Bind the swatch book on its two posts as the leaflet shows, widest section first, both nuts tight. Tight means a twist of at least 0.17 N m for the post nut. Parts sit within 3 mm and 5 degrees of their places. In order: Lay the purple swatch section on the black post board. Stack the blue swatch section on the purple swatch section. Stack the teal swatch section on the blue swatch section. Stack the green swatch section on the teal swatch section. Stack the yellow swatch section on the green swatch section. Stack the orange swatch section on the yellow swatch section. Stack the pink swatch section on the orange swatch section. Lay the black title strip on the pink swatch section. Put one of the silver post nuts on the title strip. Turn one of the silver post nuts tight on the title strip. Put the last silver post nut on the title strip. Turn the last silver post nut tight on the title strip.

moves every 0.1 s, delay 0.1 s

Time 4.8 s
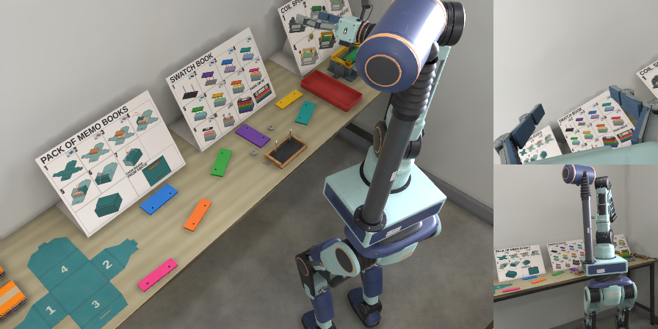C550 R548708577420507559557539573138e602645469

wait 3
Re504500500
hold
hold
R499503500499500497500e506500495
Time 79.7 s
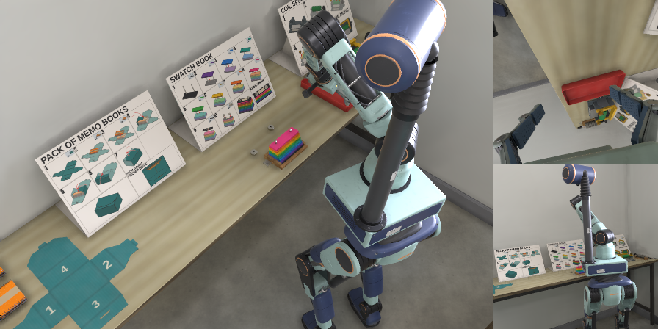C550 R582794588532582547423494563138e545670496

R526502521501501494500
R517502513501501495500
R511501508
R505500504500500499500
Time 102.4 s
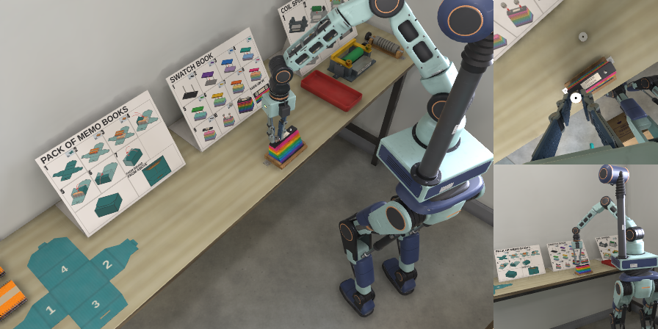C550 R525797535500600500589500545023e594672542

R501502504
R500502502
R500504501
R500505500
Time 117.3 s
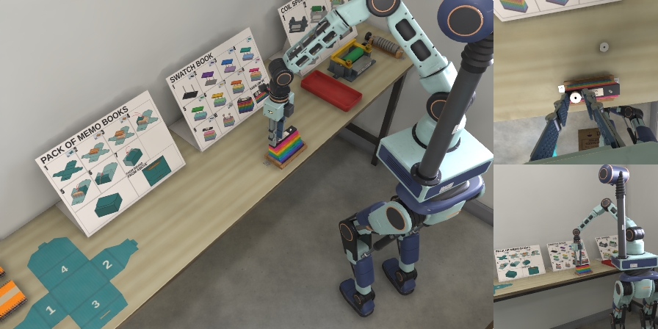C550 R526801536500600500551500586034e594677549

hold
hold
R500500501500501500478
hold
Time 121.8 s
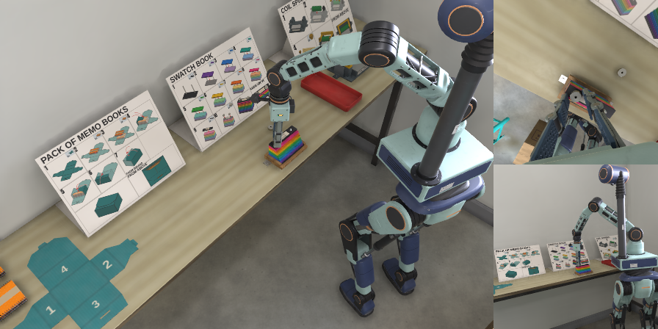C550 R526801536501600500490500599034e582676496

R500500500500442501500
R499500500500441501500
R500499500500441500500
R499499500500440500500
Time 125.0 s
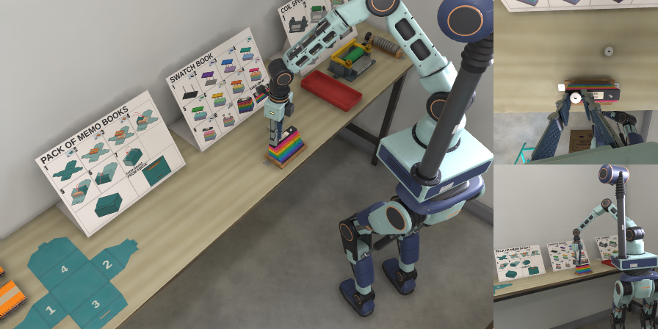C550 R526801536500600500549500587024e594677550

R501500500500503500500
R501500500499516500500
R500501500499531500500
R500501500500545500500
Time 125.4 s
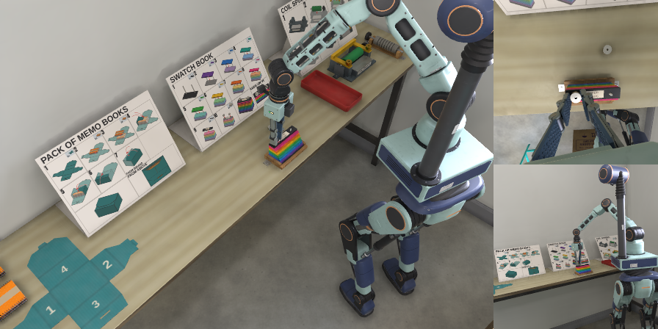C550 R526801536500600500557500582024e594677549

R500501500500554500500
R500501500500558500500e495492477
R500501500499559499500
R500501499499560499500
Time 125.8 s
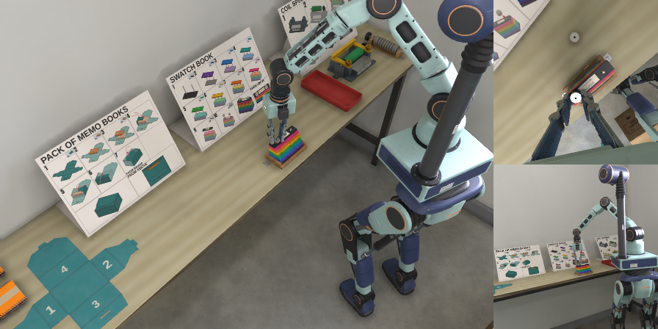C550 R526801536500600500598500521023e593673541

R500501499500559499500
R500501499500560499500
R499502499500558500500
R499502499499559500500
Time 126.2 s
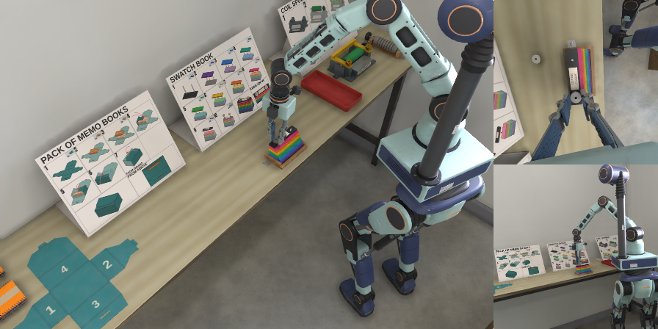C550 R526801536500600500577500436023e591671533

R499502499499560499500
R499502499499558499500
R500502499500560499500e494500477
R500502499500559500500
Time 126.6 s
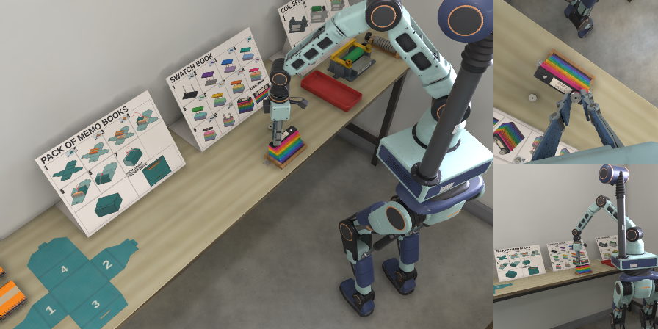C550 R526801536500600500498500400023e589670525

R500502500499558500500
R500503500499559499500
R500503500499559499500
R500503500500559499500
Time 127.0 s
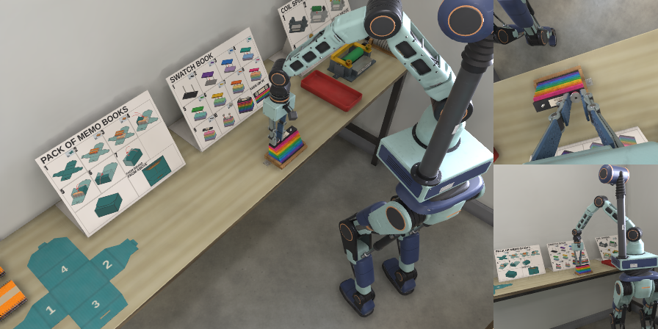C550 R526801536500600500421500438023e587671516

R500503500500560499500
R501503500500560499500
R501503500500559499500e494506477
R501504500500558499500
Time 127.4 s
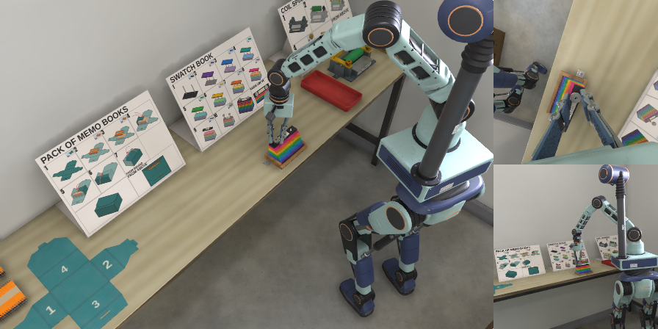C550 R526801536500600500403500523023e585672508

R501504500500559499500
R502504500500560499500
R502504500499557498500
R502504500499549498500
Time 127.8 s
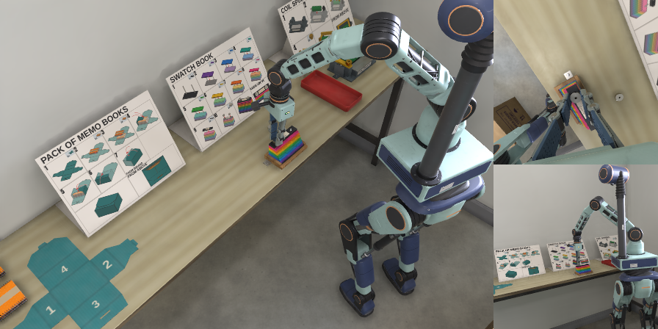C550 R525800536499600500457499590023e583675499

R502504499500538498510
R502504499500522499500
R502504499500508499500
hold
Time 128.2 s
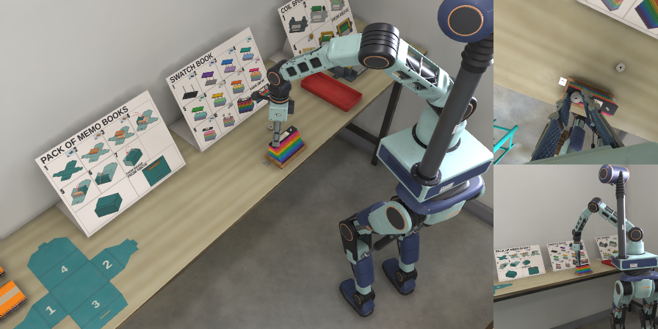C550 R525801536499600500512500599030e582677494

R501502501500497499500
R501502501500484500500
R501501500500468500500
R500501500500454500500
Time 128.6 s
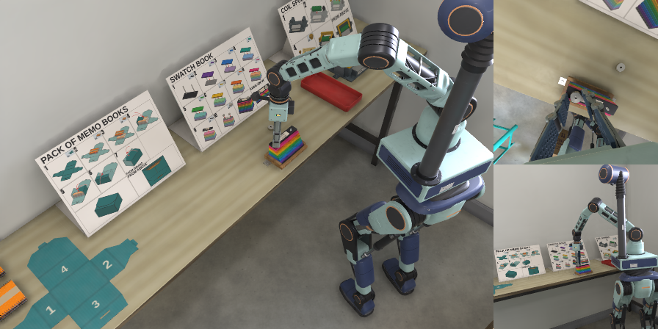C550 R526801536500600500504500600033e582677495

R499501500500444501500e503494517
R499501500500440501500
R499500499500440501500
R500500501500440500500
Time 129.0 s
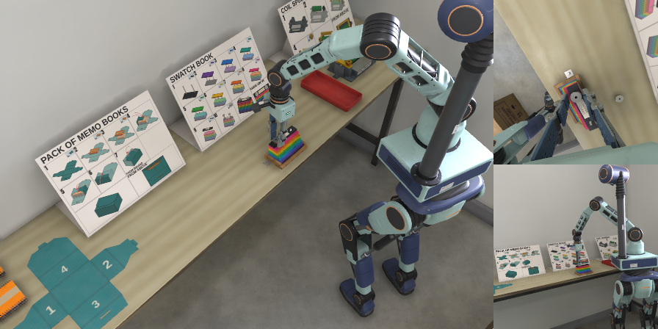C550 R526801536500600500434500575034e583674501

R500499501500441501500
R500500499500442501500
R500500500500442500500
R499500501500441500500
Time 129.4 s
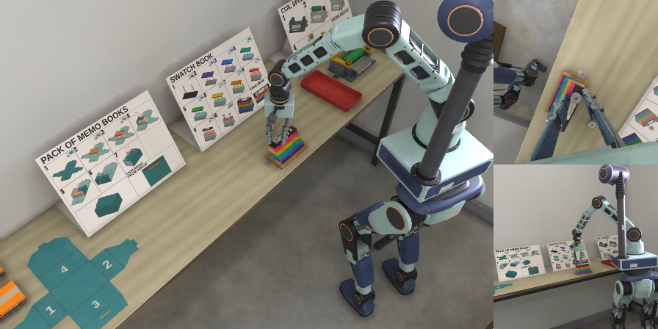C550 R526801536500600500401500483034e586671512

R499500501500442501500
R500500500501440501500
R501499500501441500500
R500499500500442500500
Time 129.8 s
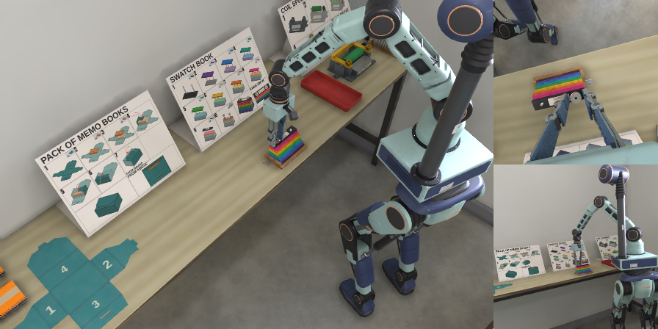C550 R526801536500600500451500413034e588670521

R499500500500441500500
R500500500500441500500
R500500500500442501500
R500500501500442501500e504501516
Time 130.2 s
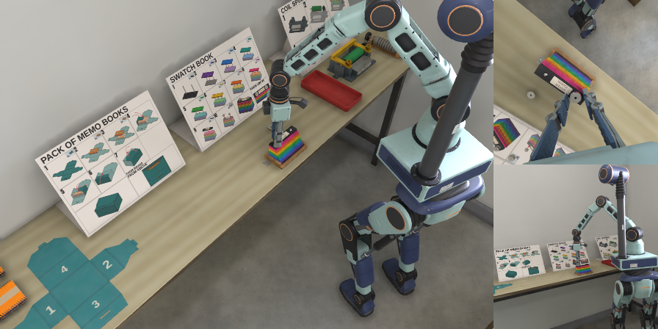C550 R526801536500600500538500407034e590671530

R500500500501442500500
R500500499501441500500
R500500501500441501500
R500499501500440501500
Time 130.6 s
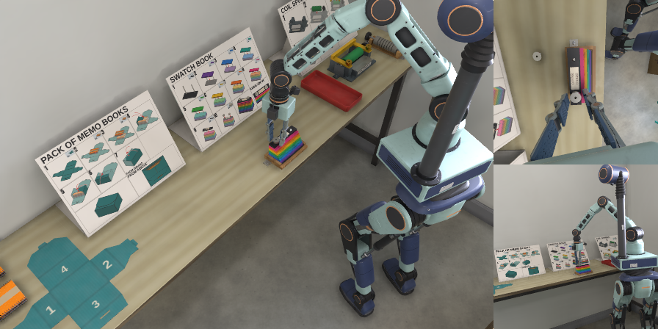C550 R526801536500600500595500470034e591672537

R500500500501440500500
R500500500501442500500
R500500500500444500500
R500500501500450500500
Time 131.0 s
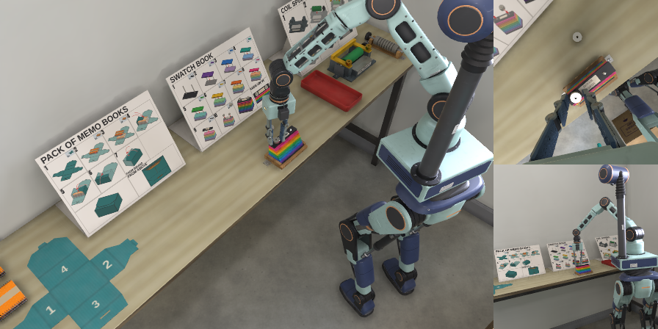C550 R526801536500600500589500546034e593674544

R499500500500461501500
R500500500500477501500
hold
R500500500
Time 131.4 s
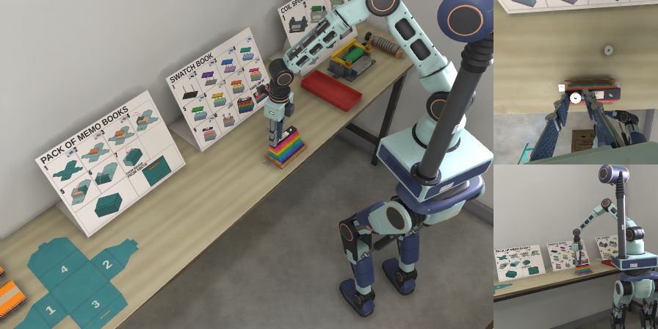C550 R526801536500600500549500587034e594677550

hold
R500500500500501500478
R500500500
hold
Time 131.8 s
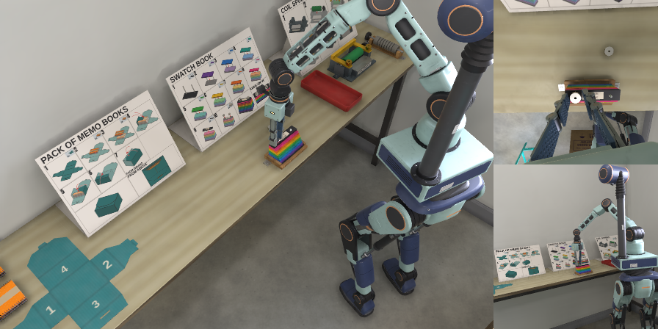C550 R526801536500600500549500587028e594677550

hold
R500500500500502500500
R500500500500514499500
R500500500500529499500
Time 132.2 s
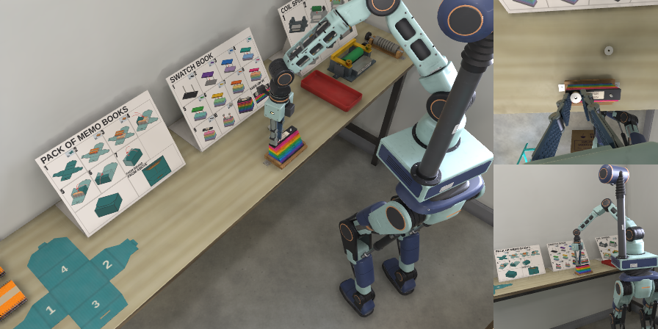C550 R526801536500600500553500585024e594677550

R500500500500542500500
R500501500500551500500
R500501499499556500500
R500501499499556500500
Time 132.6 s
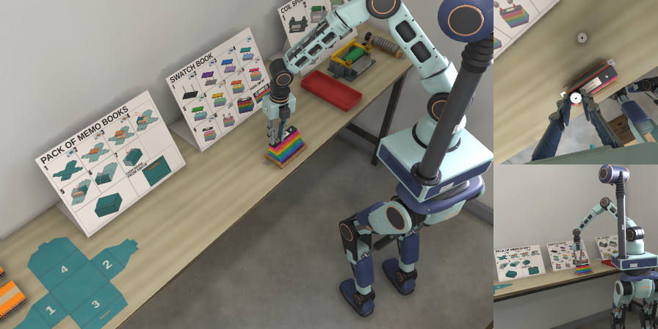C550 R526801536500600500597500524023e593674542

R500501499500555499500
R500501499500557499500
R500501499499555499500e495496478
R500501499499556500500
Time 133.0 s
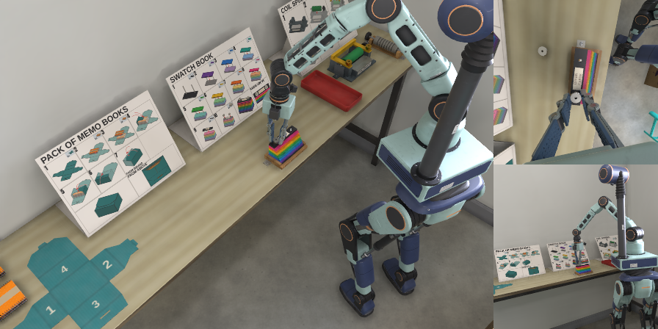C550 R526801536500600500588500453023e591672536

R500501499500556499500
R499501499500556499500
R500502499499556499500
R500502499499555500500
